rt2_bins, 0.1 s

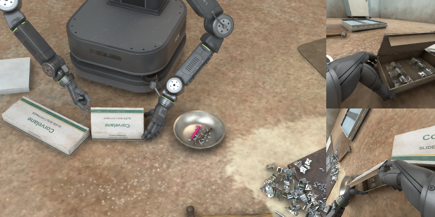R 401 34 130, -33 91 -24, 74 10 -66, 0, tips 27 66 80, 24 93 102, 5 34 54, -8 32 49, -18 32 46. L 373 223 24, 26 -62 -74, -92 -39 0, 81, tips 13 13 101, 18 -98 100, 3 -93 103, -10 -90 102, -23 -88 85. Camera 1614 775 1482, -66 -25 -71, -36 93 1

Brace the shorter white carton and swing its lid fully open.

0 137 132 128 128 124 128 255 128 128 128 128 128 128 128 128 128 128 128 128 128 128 128 128 128 128 128 128 128 0 128 128 128 128 128 128 128 128 128 128 128 128 128 128 128
